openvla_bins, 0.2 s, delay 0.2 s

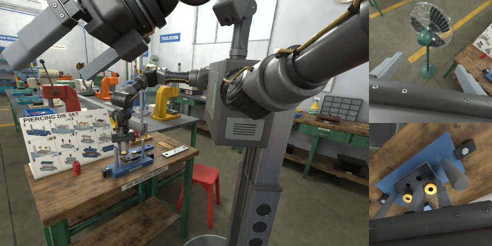R -324 158 936, -6 95 30, -89 8 -45, 23. L -168 -79 243, -83 53 13, 7 -14 99, 110. Base. Camera 536, 6 -95 -29

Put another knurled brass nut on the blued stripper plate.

128 130 128 128 128 128 2 128 128 128 128 128 128 255 128 128 128
